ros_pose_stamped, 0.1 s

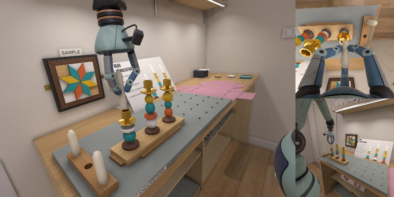R 405 203 1023, 0 1 -100, 53 85 0, 14, tips 0 -14 146, 14 8 146, -13 8 146. Base. Camera 87 421 1109, 68 -67 -31, -72 -69 -9
pose: {position: {x: 0.4049, y: 0.2030, z: 1.0225}, orientation: {x: -0.276, y: -0.961, z: -0.002, w: 0.003}}
gripper: {position: 0.0145}
thumb: {thumb_x: 0.0000, thumb_y: -0.0144, thumb_z: 0.1464}
index: {index_x: 0.0137, index_y: 0.0081, index_z: 0.1463}
middle: {middle_x: -0.0133, middle_y: 0.0077, middle_z: 0.1457}
base: {forward: 0.0000, left: 0.0000, turn_left: 0.000}

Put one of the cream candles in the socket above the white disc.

pose: {position: {x: 0.4047, y: 0.1992, z: 1.0226}, orientation: {x: -0.258, y: -0.966, z: 0.002, w: 0.005}}
gripper: {position: 0.0000}
thumb: {thumb_x: 0.0000, thumb_y: -0.0029, thumb_z: 0.1408}
index: {index_x: -0.0005, index_y: -0.0005, index_z: 0.1381}
middle: {middle_x: -0.0005, middle_y: 0.0000, middle_z: 0.1380}
base: {forward: 0.0000, left: -0.0001, turn_left: 0.000}
